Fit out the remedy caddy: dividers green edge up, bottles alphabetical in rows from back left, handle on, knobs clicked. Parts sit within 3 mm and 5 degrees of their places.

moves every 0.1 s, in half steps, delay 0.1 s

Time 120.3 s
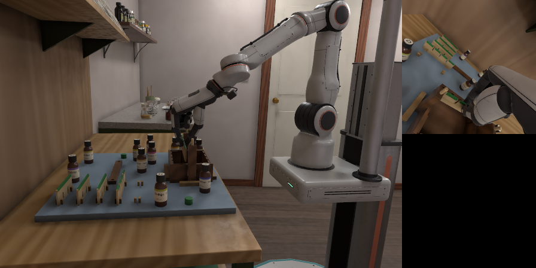C512 R487558488489598518401490495000t522556676i524575678m509564589r485560580l469559572e612450519

R502510500
R502506498
R500502498
R500502500
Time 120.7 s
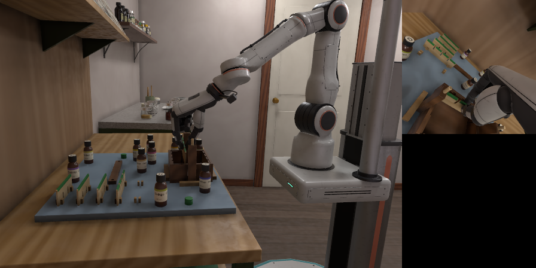C512 R488560487489598518401490495000t522556676i524575678m509564589r486561580l469559572e611450519

R500504502496500500500
R502504504492500500500
R500504506492500500500
R500506506492500500500
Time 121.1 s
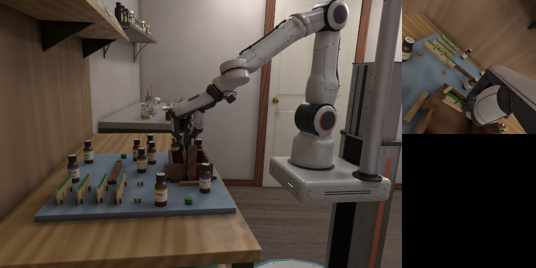C512 R487561488489598514401490495000t522556676i524575678m509564589r486561579l469559572e611450519

R500508504
R502508504498500500500
R502510502
R502512502
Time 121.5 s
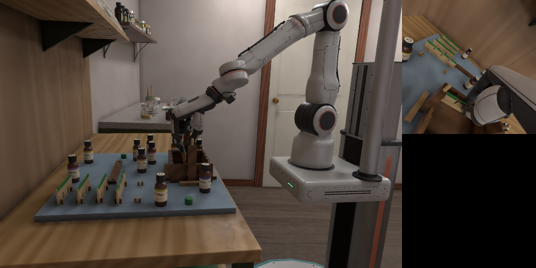C512 R487563488490599512401490496000t522556676i524575678m509564589r486561579l469559572e610450519

R500508502
hold
hold
hold
R502508502
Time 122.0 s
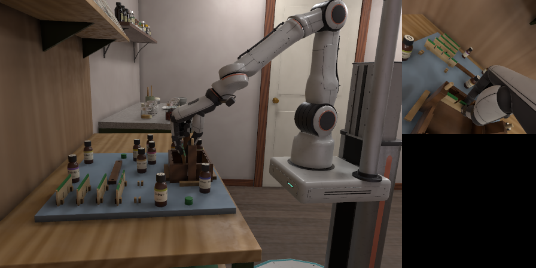C512 R487564488490599512401490496000t522556676i524575678m509564589r486561579l469559572e610450518

R502518502
R502526502
R500526500
R500522500
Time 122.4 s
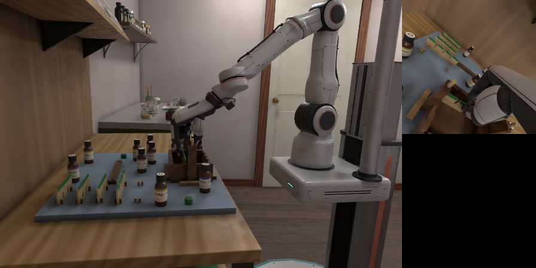C512 R487568488490599512401490496000t522556676i524575678m509564589r486561579l469559572e607450517

R502512502
R502506502
hold
hold
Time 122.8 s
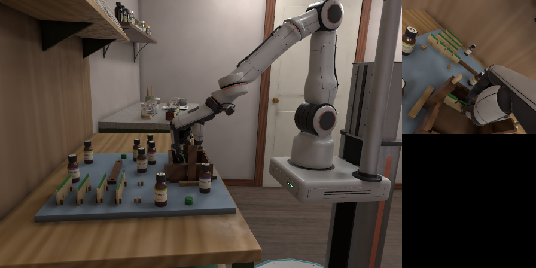C512 R487571488490599512401490495000t522556676i524575678m509564589r486561579l469559572e605450517

hold
Rt502508498i501493498
R502500502t499500500i500499500
Rt500499500i500501500
Rt500498500i500501500
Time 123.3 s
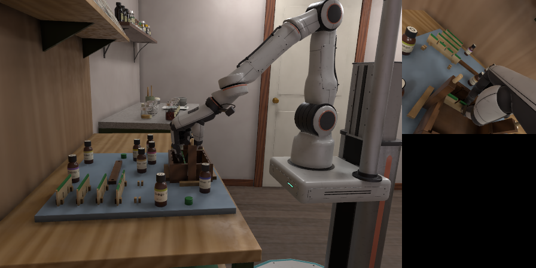C512 R487571488490599512401490496000t522554677i524577679m509564589r486561579l469559572e605450517

R500496500i500502499
R500490500t501498500i500502500
R502476500t500492500i498510499m500499506r500500504l501498504
R502464502r500499506l500498504
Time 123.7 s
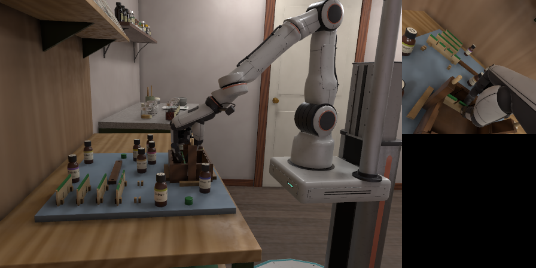C512 R487569488490599512401490496000t522551677i523580678m509564590r486561580l469559573e607450517

R498458500t499495500m500498511r500495507l501498508
R492458492m500500506r500497508l501498506
R479472473i500501501m500502505r500501505l501500504
R462490452502500500500m500500503r500501505l500500502
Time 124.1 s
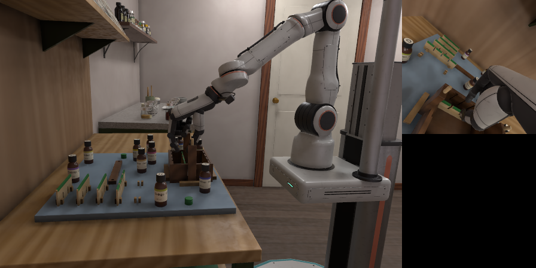C512 R485561486489599512401490496008t521546677i522588678m509563600r486557590l470556581e609450518

R441500429m500500503r500500503l500500503
R428500410504498500500m499500503
R423500400504498500500m499500503r500499502
R423500400504498500500
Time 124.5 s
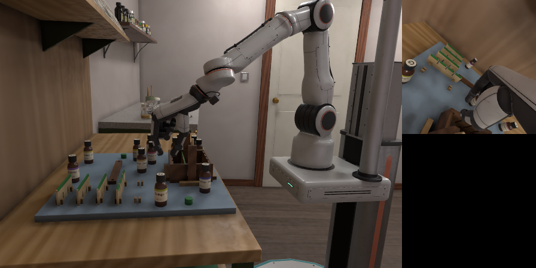C512 R471561467491598515401491495008t521546677i522588678m509563604r486557593l469556584e591452508

R423498402504498502500m500499502
R423498402504498502500
R426510406
R436522419502498504500
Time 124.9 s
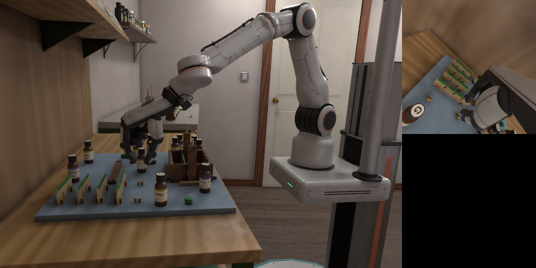C512 R454562446491598518400493494008t521546677i522588678m509562606r486557594l469556584e573461494

R453532442
R472532465
R487520485
hold
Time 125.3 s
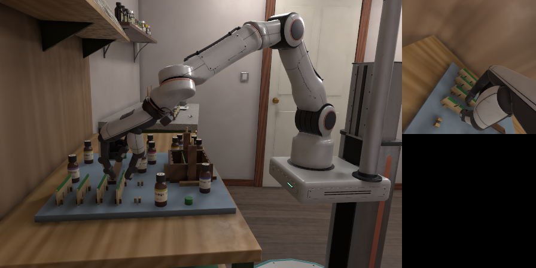C512 R447569437491598519401492493008t521546677i522588678m509562606r486557594l469556584e564468487

hold
R502498504
R502502504500500500500t500503500i500497500
R502512504t500505500i500494500
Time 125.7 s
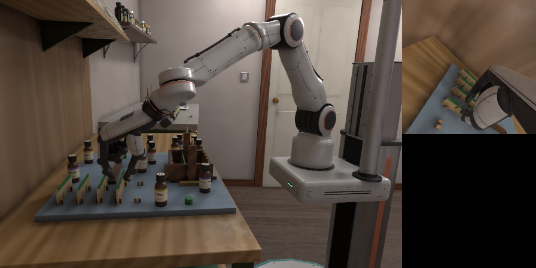C512 R447569437490598519401491493007t521546677i522587678m509562606r486557594l469556584e564468487

R502522502
R502524502t500504500i500494500
R502520502t500504500i501494500
Rt500504500i501494500
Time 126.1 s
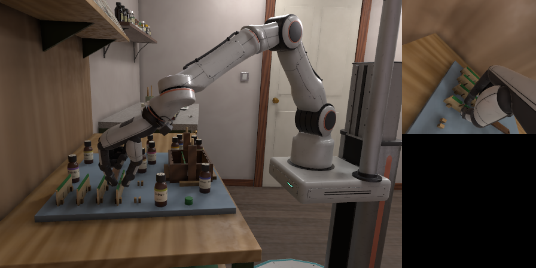C512 R447574437490598519401491493000t521552677i523580679m509562606r486557594l469556584e563469486

Rt500504500i501494500
R502496502t500505500
Rt500503499i500495498m500500499r500500499
Rt501509497i502489496m500500496r500501497l501500498
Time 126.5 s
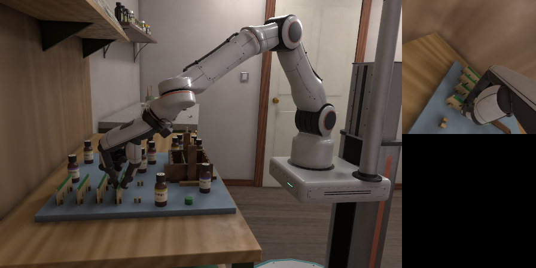C512 R447574437490598519401491493000t521554677i523576679m509562606r486557594l469556584e563469486

Rt502515494i503484493m500499495r500500496l501501496
R502496502t502516494i503484493m500500495r500500496
R502492502t502516495i503483494m500500495r500500496l501501496
R502478502m500500496r500500496l501501497
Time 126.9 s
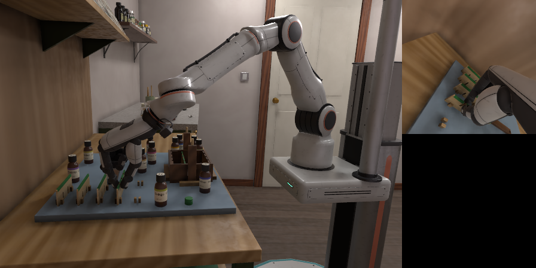C512 R447574437490598519401491493000t522556676i524575678m509562599r486557589l470557580e563469486

R504460504t501515495m500500496r500501496l501501497
R511430513m500500496r500501496l500501497
R525406523m501500496r500501496l500500497
R546392544502500500500m501500496r499501496l500501497
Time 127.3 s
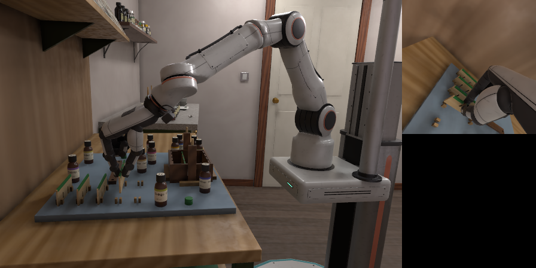C512 R449561439489598519401491493000t522555676i525575679m509562594r486558584l470558576e569464490

R567390563m500501496r499501496l500501497
R584392578504500498500
R592398587m500502498r500502498
R594422589506500498500
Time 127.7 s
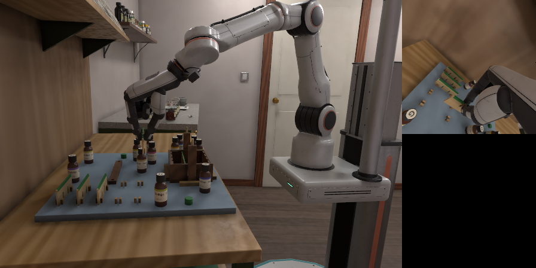C512 R466538455488597520401490492000t522555676i525575679m509563590r486559580l469559573e590453505

R592450587
R594476589506500496500
R594492589
R588504582506502496500
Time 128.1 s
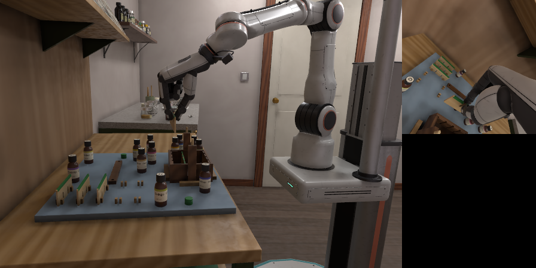C512 R486531473488597523401489491000t522555676i525575679m509564589r486560580l469559573e612450520

R577512572
R554538551
R532566534504500498500
R513590515t502516495r499501499
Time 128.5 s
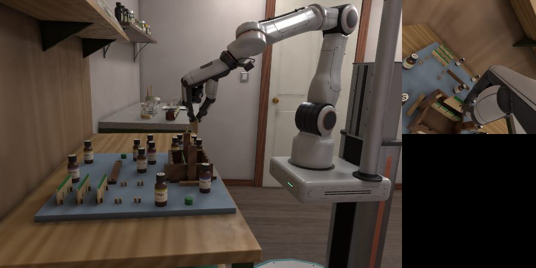C512 R498539484488596525401490491000t522555676i525575679m509564589r486560580l469559573e624452527

R504594506
R500576502
R502550502
R502524500
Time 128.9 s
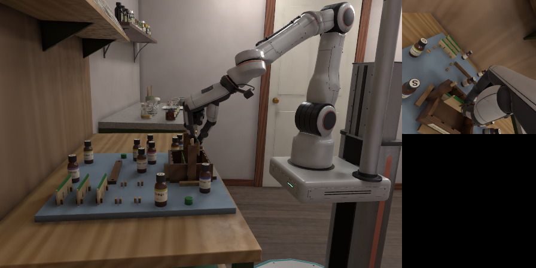C512 R498555485489596526401491491000t522556677i525575679m509564589r485560579l469559573e618451524

hold
hold
hold
R500506502500506504500
R500514502500510508500
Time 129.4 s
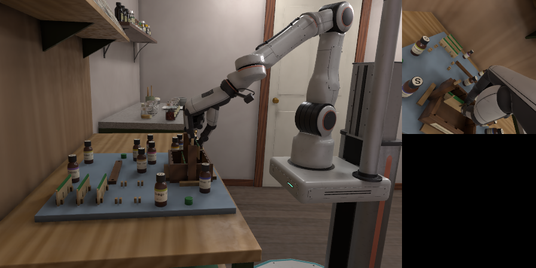C512 R498556485488596526401490492000t522556677i525575679m509564589r485561579l469559573e618451523

R500518500
R500514500
R500510500500500502500
R502506498
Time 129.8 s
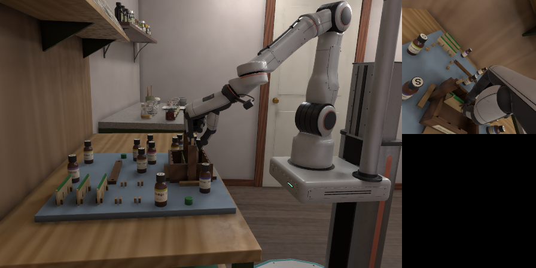C512 R498560485486596526401487496000t522556677i525575679m509564589r485561579l469559573e616450522

hold
R500502498
R500502500496500498500
R500504504492500498500
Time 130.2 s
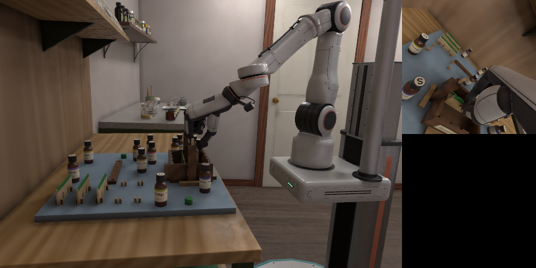C512 R498561484486596526401486496000t522556677i525575679m509564589r485561579l469559573e615450522

R500504506492500500500t503516494
R500506506492500500500
R500504504
R502506504
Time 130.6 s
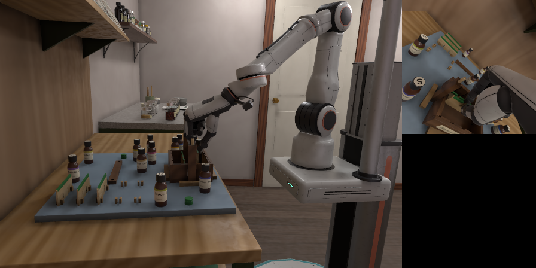C512 R498562485487597521401487497000t522556676i525575679m509564589r485561579l469559573e616451522

R502510504
R500512504
R500508502
R500502500498500500500
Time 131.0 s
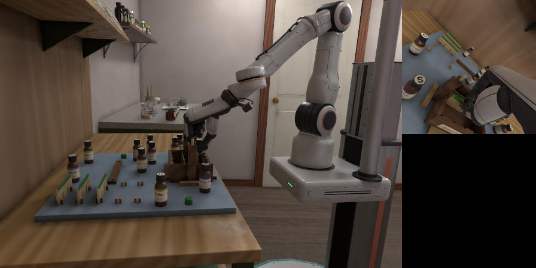C512 R498564485487597520401487497000t522556676i525575679m509564589r485561579l469559573e615450522

hold
hold
R502510502
R502520502
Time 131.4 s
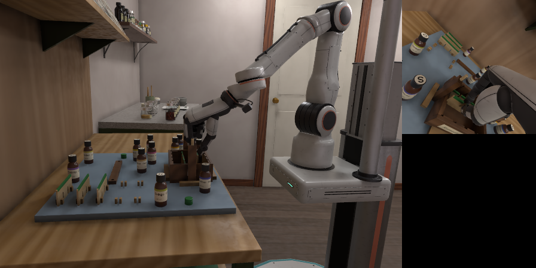C512 R498564485487597519401487497000t522556676i525575679m509564589r485561579l469559573e615450522

R500526502
R500526502
R500522502
R502514500
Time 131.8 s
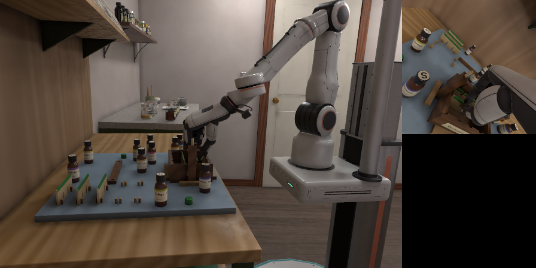C512 R498570485487597520401488497000t522556676i525575679m509564589r485561579l469559573e611450520

hold
hold
R500500502
hold
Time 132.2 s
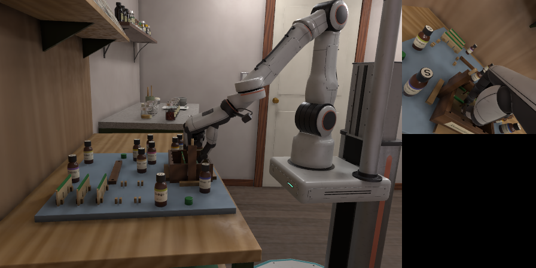C512 R498571485487597520401487497000t522556676i525575679m509564589r485561579l469559573e611450519

Rt503512496i501487495
Rt501504499i500496499
R500500502t500499500i500501500
Rt500499500i501501500
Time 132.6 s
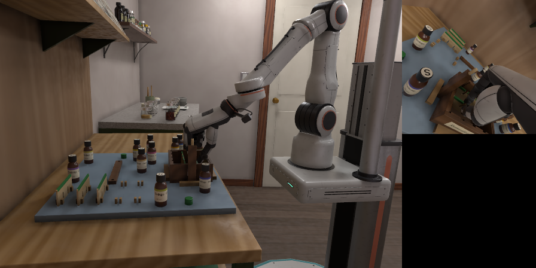C512 R498572485487597520401487497000t522554677i524576679m509564589r485561579l469559573e611450519

Rt500498500i500502500
R502496500t500498500i500502500
R502490500t500495500i499507500m500499502r500499502l500499502
R500478502t500492500i498512500m500501505r501496504l500500504
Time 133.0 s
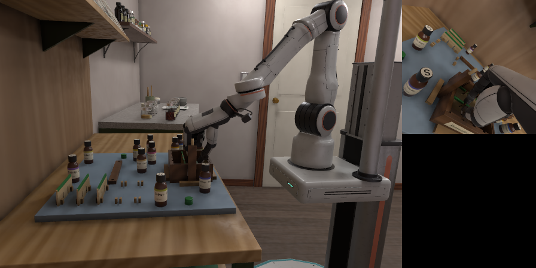C512 R498571485487597520401487497000t522551677i524579679m509564590r485560580l469559573e611450520

R500464502t500494500i498509499m500498509r500498508l500499505
R498444500t500497500i499504499m500499505r500499506l500499505
R494434496m499498509r500500504l501497507
R475448487498500498500m499499507r500500503l501497504
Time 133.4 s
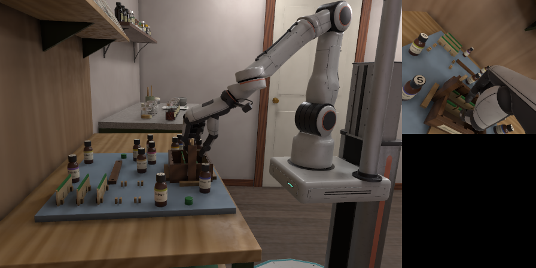C512 R497560485487597519401487497008t522545677i523587678m509562599r486558588l469557580e617451523

R451472478496500498500i499500500m500499505r500500503l501498504
R422490464494500498500m500500503r500500503l501500502
R404496453492498498500r500500503l501500502
R394500447490498498500r500500503
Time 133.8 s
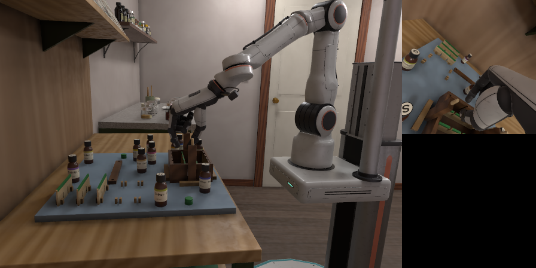C512 R482556477489598516401490497008t522545677i522587678m509561605r486557591l470556584e604450516

R392498447488498499500
R392498447488498501500
R390498447488498501500
R390502447488498499500
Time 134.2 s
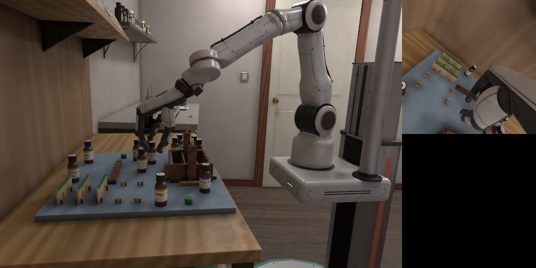C512 R459557464492599508400492496008t522545677i522587678m509561605r486557593l470555585e583455506

R392508449488498501500
R400532451490498502500
R412554458490498502500
R437554471
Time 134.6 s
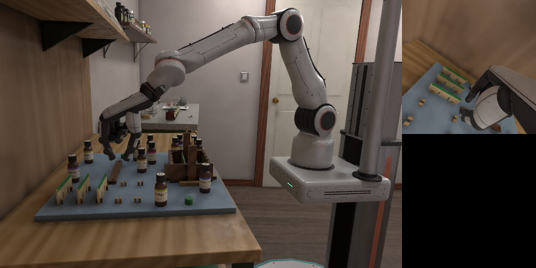C512 R437564453494600501400494495008t522545677i522587678m509561605r486557593l470555585e563465498

R461540484494500504500
R482518493i501500500
R496504500m499500500
hold
